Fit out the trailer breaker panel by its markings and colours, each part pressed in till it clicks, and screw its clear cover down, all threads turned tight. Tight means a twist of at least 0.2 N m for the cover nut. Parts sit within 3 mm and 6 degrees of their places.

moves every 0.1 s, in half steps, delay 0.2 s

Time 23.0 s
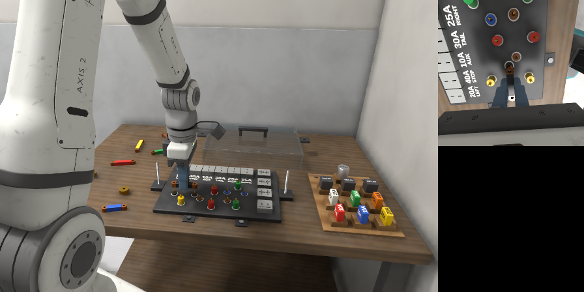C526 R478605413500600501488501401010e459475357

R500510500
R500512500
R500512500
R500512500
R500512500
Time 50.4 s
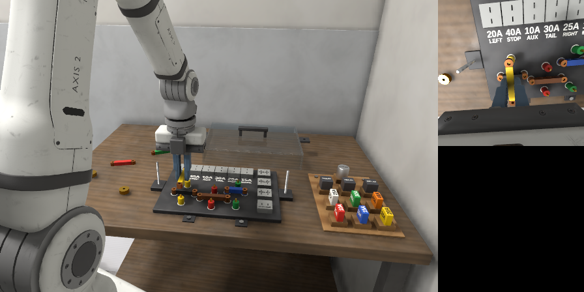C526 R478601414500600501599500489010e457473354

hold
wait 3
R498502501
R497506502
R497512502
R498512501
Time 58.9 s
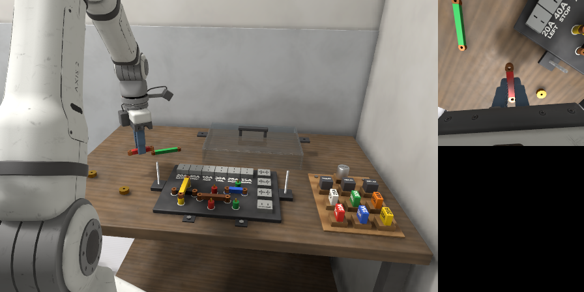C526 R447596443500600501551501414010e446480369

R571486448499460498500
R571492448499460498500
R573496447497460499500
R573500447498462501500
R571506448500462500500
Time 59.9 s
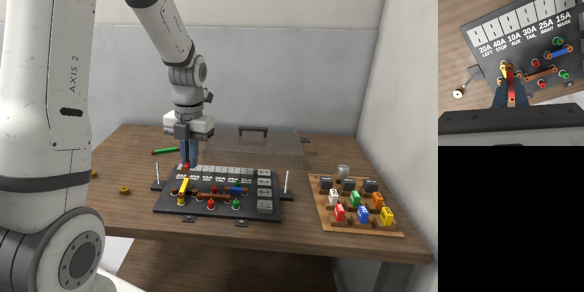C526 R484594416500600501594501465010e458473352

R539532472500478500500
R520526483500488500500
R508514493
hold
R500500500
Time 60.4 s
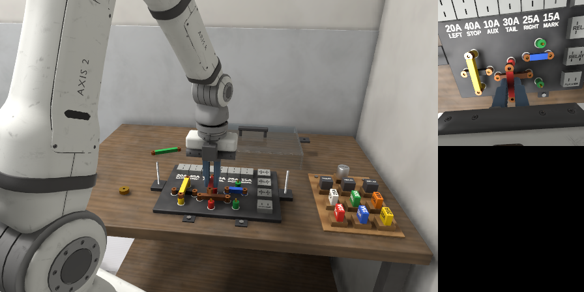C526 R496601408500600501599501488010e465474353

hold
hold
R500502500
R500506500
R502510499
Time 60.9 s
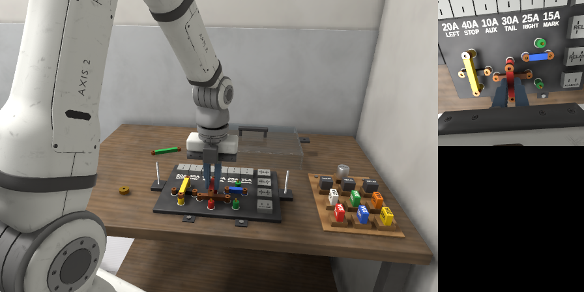C526 R496602407500600501599500488010e465474353

R501510497
R499510498
R500512500
R500512500
R500512500
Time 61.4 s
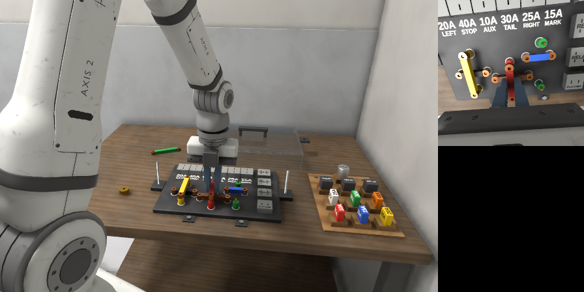C526 R496604407500600501599500488010e466475354

R500512500
R500512500
R500514500
R500520500
R500524500499500498500
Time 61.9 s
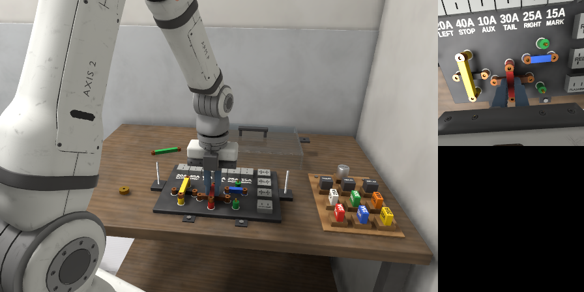C526 R496606407500600501599500488010e467476356

R501500502500500500500
R500500500
hold
hold
hold
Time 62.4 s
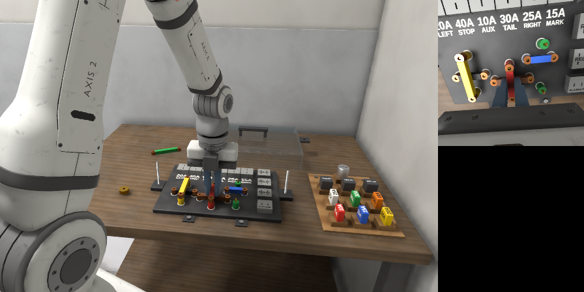C526 R496607407500600501599500488010e467476356

hold
R500500500500500500510
R500500500500500500506
hold
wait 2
R499490498
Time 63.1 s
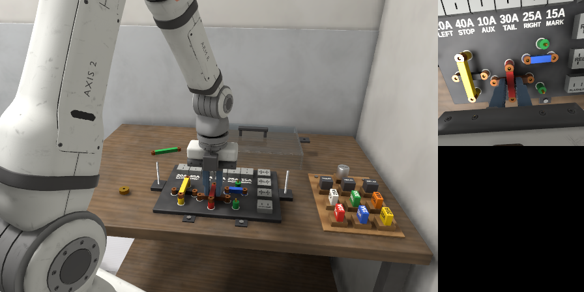C526 R496607407500600501599500488016e467476356

R499476498
R496468505500502500500
R494472513500504500500
R481480535497514499500
R468486556497526499510
R456494575500534500500
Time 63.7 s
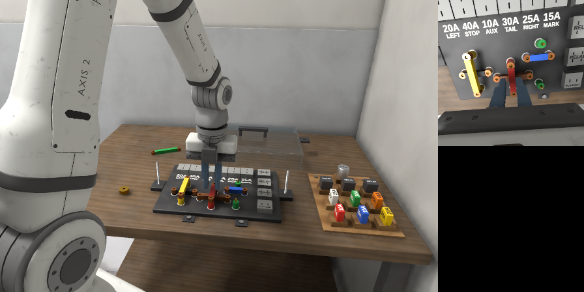C526 R495602408500600501599500487016e465474353

R454500583502538499500
R454502586500538500500
R452504587500538500500
R451506585501540502500
R451506585503540501500
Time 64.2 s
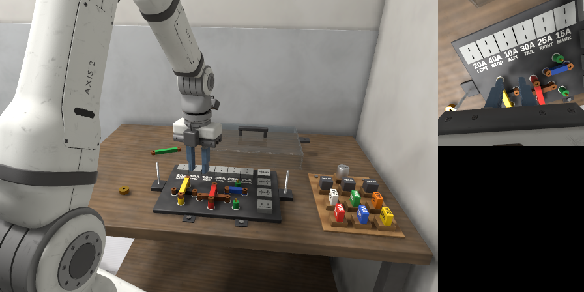C526 R486600426501600500592499460026e462477362

R451504585503540501500
R452504587502538499500
R452506587500538500500
R451506585500538500500
R451508585501540502500
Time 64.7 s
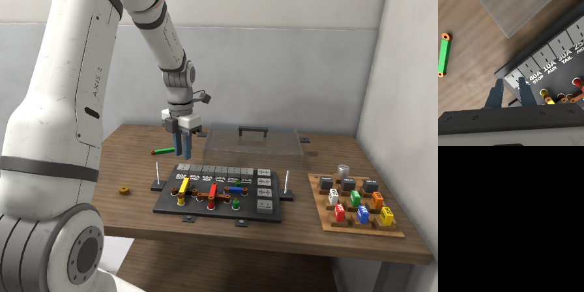C526 R473601448501600501573500431026e458485376

R453508584503540501500
R457512580502536499500
R460514570502532499500
R471516552500524500500
R482518532501514502500
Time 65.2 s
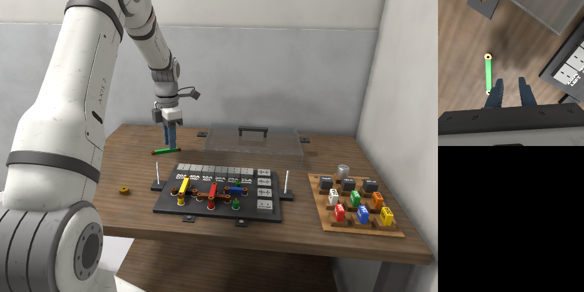C526 R462603467501600501549500413026e453495390

R492512514501506502500
hold
hold
R500500500502500499500
hold
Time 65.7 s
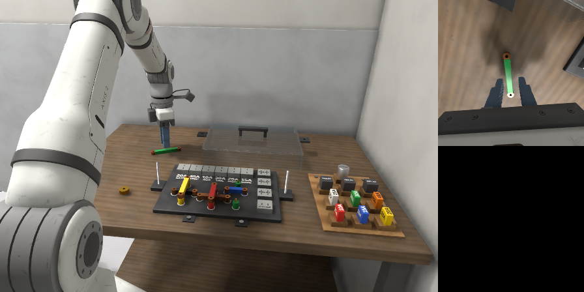C526 R457607477500600500535500406026e451502396

hold
R502502503
R502510508
R502526508
R500538504
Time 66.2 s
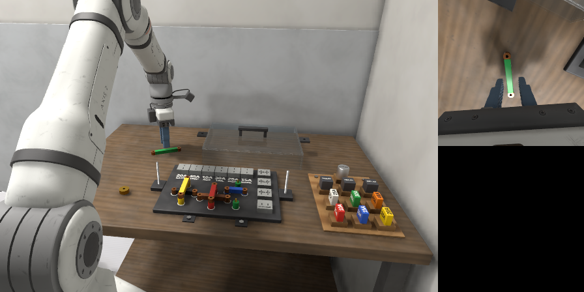C526 R457607477501600501535501406026e451501396

R500532500
R499520498
hold
hold
hold
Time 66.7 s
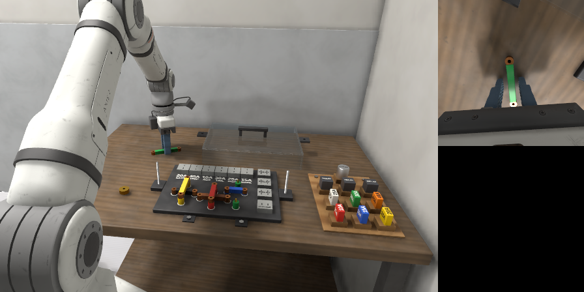C526 R457613478501600501535501406026e451505399

R500498500500500500473
hold
hold
R500500500
hold
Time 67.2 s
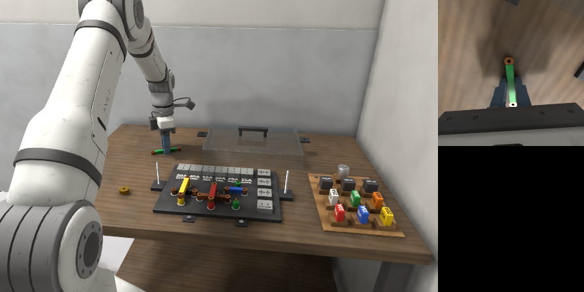C526 R457614478501600501535501406011e451505399

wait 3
R500492500
R502482499
R511468487500494500500
R524458470500486500500
R543452447500476500500
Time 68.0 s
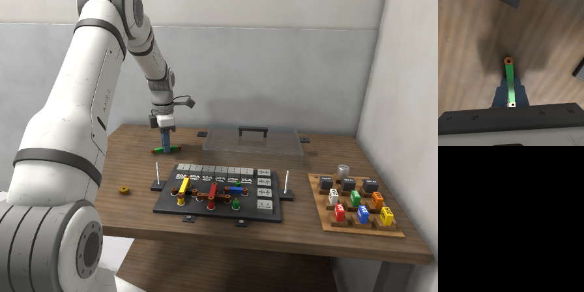C526 R457612478501600501535501406010e451504398

R554452430498468501500
R562456421498464501500
R564462420498464501500
R566470419499462498500
R565476417499462498500
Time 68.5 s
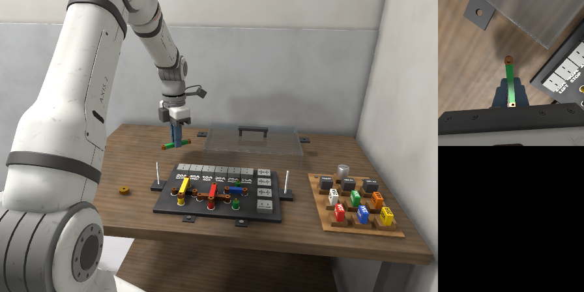C526 R469600463500600501557501418010e456493387

R565480417499462498500
R565484417498462501500
R564490420498462501500
R564494420498462501500
R564498420499462498500
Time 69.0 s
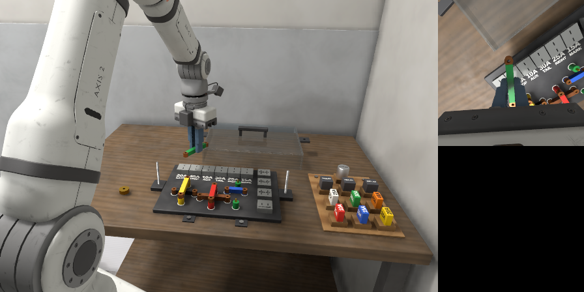C526 R486595442500600501581501441010e462482371

R565500417499462498500
R565508417500462500500
R564514420500462500500
R557520428500466500500
R547524439499470498500
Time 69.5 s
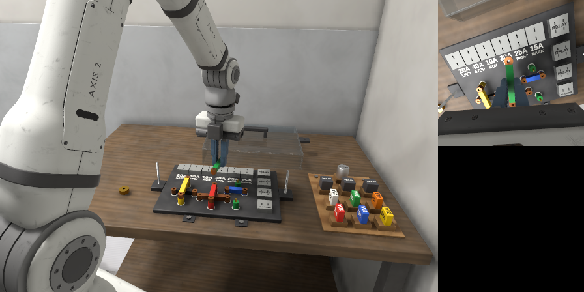C526 R502596422500600501595501470010e467477360

R533526457499480498500
R519522477499488498500
R507514491
hold
hold
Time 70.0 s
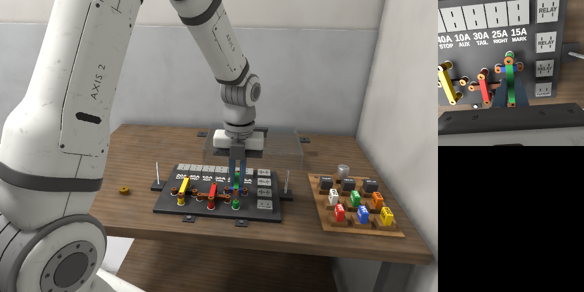C526 R511602410501600501599499489010e472477356

hold
R500500500
R502504499
R502508499
R500512500
R500512500
R500512500
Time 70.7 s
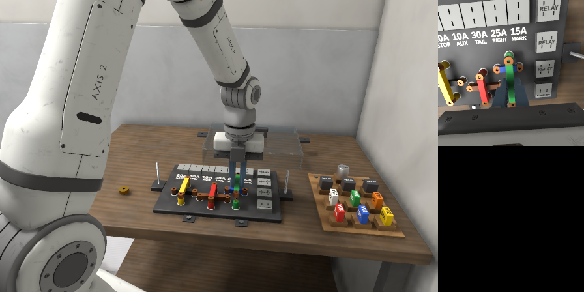C526 R511603410501600501599499489010e473478357

R500512500
R500512500
R500512500
R500512500
R499514498
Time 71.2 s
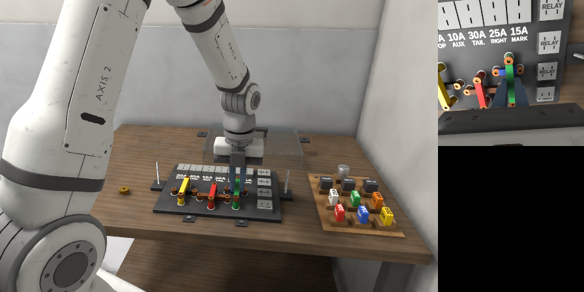C526 R511606410501600501599499489010e474479359

R499518498
R499524498
R499526498
R501500502500500500500
R500500500498500501500
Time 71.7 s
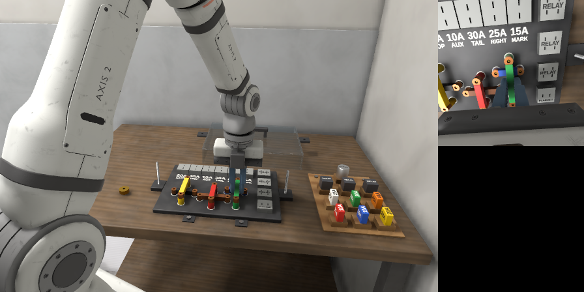C526 R511607410501600502599499489010e474479359

hold
hold
hold
hold
R500500500498500501510
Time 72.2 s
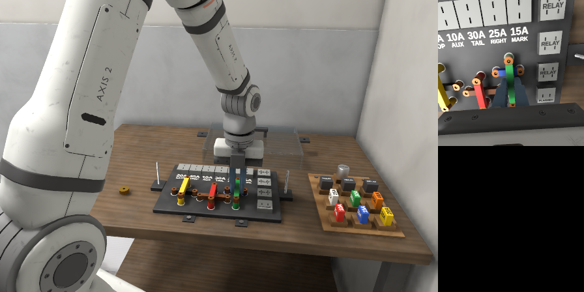C526 R511607410501600501599500489010e474479359

R499500498498500501506
hold
hold
R500498500
R500488500
R503476501
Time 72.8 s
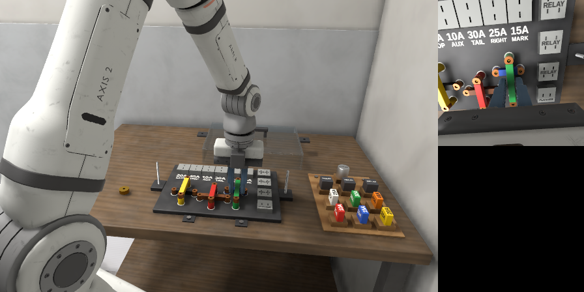C526 R511607410500600501599500489016e474479359

R509468504
R520468507
R546464514
R571460521500500500527
R591460527
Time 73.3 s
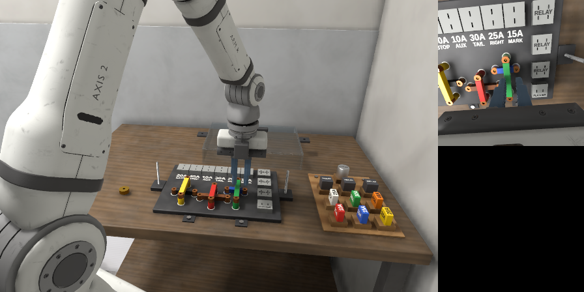C526 R514600411500600501599500489016e473478357

R600464531
R604470533
R606478532
R607486534
R607490534
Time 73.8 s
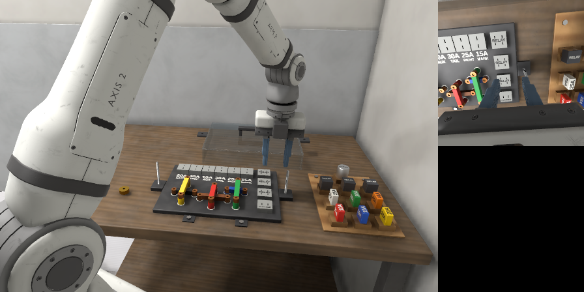C526 R537591418500600501599500489043e482482360

R607496534
R608502533
R608512533
R606518532
R595526530
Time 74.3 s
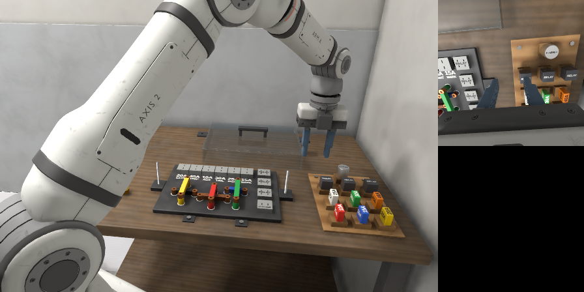C526 R561589426500600500599500489043e498496368

R580528524
R552528518
R529522510
R511512503
hold
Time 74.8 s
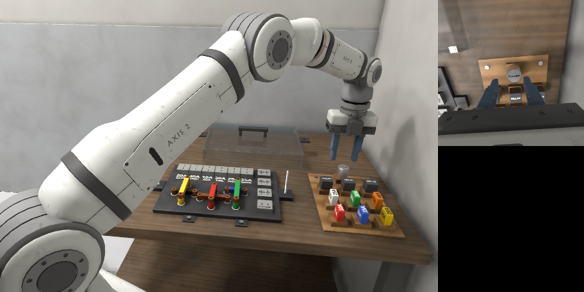C526 R584596433500600500599500489043e513516375

hold
hold
hold
R500514500
R500528500499502498500
R500542500
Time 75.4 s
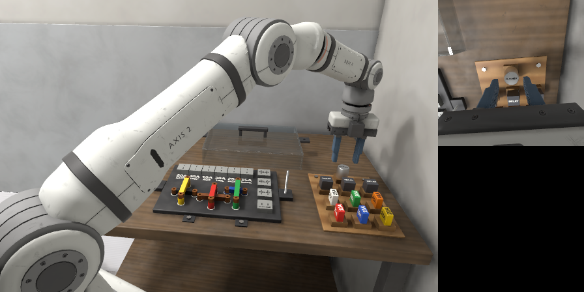C526 R585597433500600501599500489043e514518375

R500542500
R499532498
R500518500
hold
hold
